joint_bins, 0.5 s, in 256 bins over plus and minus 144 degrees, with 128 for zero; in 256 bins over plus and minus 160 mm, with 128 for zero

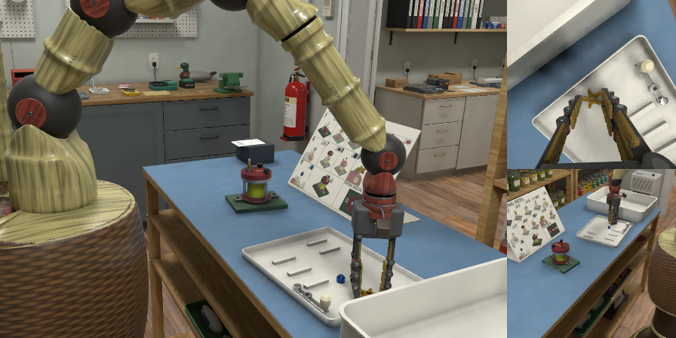R joints 35 34 34 75 0 37 -87, 548 -368 27, 0 -1 -100, -79 61 0, 39. Torso joints 269. Camera -143 -969 553, 53 79 -30, 84 -55 2

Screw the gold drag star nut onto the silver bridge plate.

126 121 127 132 128 132 120 61 128
